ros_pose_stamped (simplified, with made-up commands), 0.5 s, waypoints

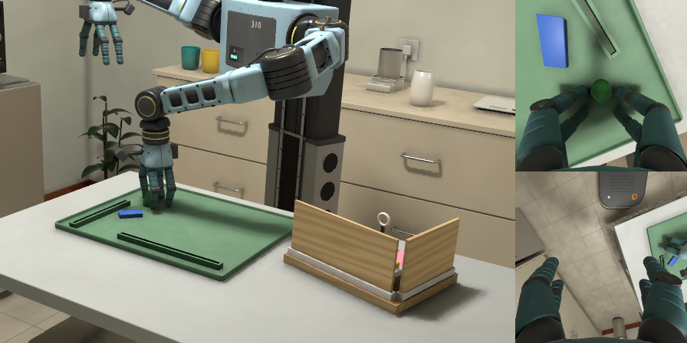R 431 -197 294, 0 0 -100, 0 100 0, 112, tips 19 -66 131, 19 66 131, -19 66 131, -19 -66 131. L 455 121 21, -4 1 -100, -25 -97 0, 36, tips 18 26 131, 19 -26 131, -19 -26 131, -19 27 131. Base. Camera 1240 1401 577, -61 -73 -31, -78 63 6
right_pose: {position: {x: 0.4314, y: -0.1972, z: 0.2944}, orientation: {x: 0.000, y: -1.000, z: 0.000, w: 0.001}}
right_gripper: {position: 0.1117}
right_thumb: {thumb_x: 0.0186, thumb_y: -0.0659, thumb_z: 0.1312}
right_index: {index_x: 0.0186, index_y: 0.0657, index_z: 0.1312}
right_middle: {middle_x: -0.0186, middle_y: 0.0657, middle_z: 0.1312}
right_ring: {ring_x: -0.0186, ring_y: -0.0657, ring_z: 0.1312}
left_pose: {position: {x: 0.4555, y: 0.1213, z: 0.0211}, orientation: {x: -0.992, y: 0.126, z: 0.020, w: 0.000}}
left_gripper: {position: 0.0365}
left_thumb: {thumb_x: 0.0181, thumb_y: 0.0263, thumb_z: 0.1307}
left_index: {index_x: 0.0186, index_y: -0.0263, index_z: 0.1305}
left_middle: {middle_x: -0.0186, middle_y: -0.0264, middle_z: 0.1308}
left_ring: {ring_x: -0.0186, ring_y: 0.0267, ring_z: 0.1312}
base: {forward: 0.0000, left: 0.0000, turn_left: 0.000}

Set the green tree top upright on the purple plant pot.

right_pose: {position: {x: 0.4319, y: -0.1970, z: 0.2943}, orientation: {x: 0.000, y: -1.000, z: 0.000, w: 0.001}}
left_pose: {position: {x: 0.4548, y: 0.1222, z: 0.0191}, orientation: {x: -0.992, y: 0.127, z: 0.022, w: -0.001}}
left_gripper: {position: 0.0159}
left_thumb: {thumb_x: 0.0186, thumb_y: 0.0208, thumb_z: 0.1307}
left_index: {index_x: 0.0186, index_y: -0.0212, index_z: 0.1312}
left_middle: {middle_x: -0.0186, middle_y: -0.0204, middle_z: 0.1308}
left_ring: {ring_x: -0.0186, ring_y: 0.0199, ring_z: 0.1312}
